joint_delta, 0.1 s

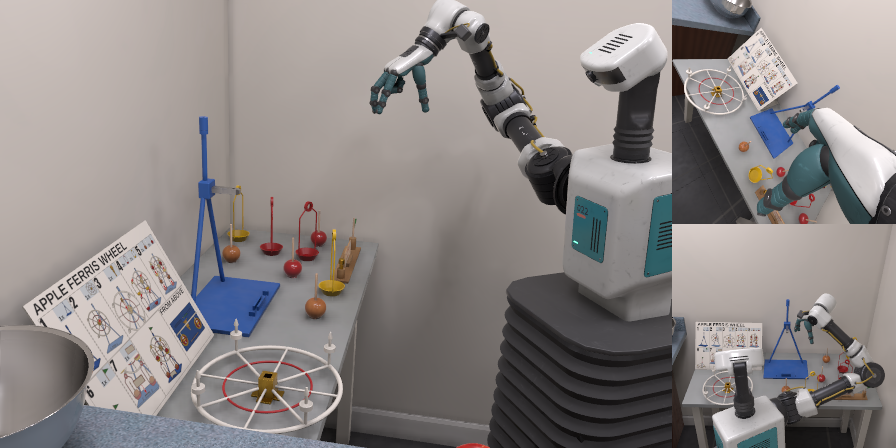R joints 60 110 121 115 -94 29, 295 -415 511, 0 0 -100, 100 0 0, 96, tips 15 -12 123, 24 105 124, 6 106 125, -10 40 66, -22 39 60. Torso joints 258. Base. Camera 935 873 738, -34 -88 -34, -94 34 4

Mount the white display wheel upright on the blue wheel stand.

R500487500503496475500t500500500i500500500m499500500r500500500l501500500 B500500500
